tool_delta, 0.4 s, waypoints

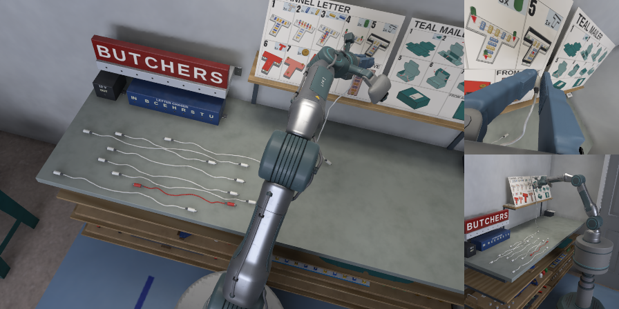R 481 782 911, 74 39 54, 66 -26 -71, 10. Base. Camera 1255, 6 82 57, 100 -7 0

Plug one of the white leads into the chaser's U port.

R415424451510503498490 B500500500
